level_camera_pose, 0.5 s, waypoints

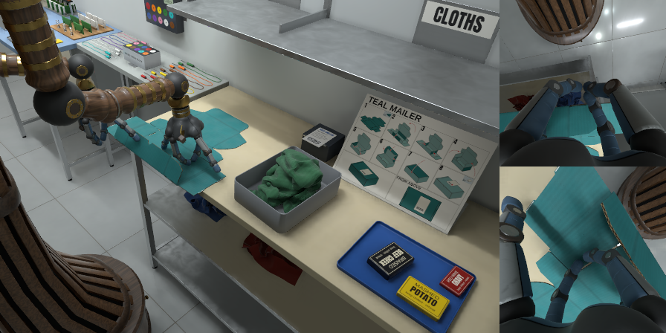R -175 853 1126, 13 99 -9, -76 16 63, 195, tips 0 -132 168, 10 4 177, 1 142 159, -16 4 177. L -519 837 1217, 4 100 -1, -99 5 16, 137, tips 0 15 179, 15 0 179, -2 -142 160, -15 0 179. Base. Camera 1733, 2 61 79, 100 -4 0
R456713532513599491424516563195t500500500i500500500m500500500r500500500 L370709554504600499401505516137t500500500i500500500m500500500r500500500 B500500500

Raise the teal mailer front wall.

R455716530516598487423521560195t500501500i509507504m506495503r493503503 L356703543508600499401508512134i500500499m503504503r500500499
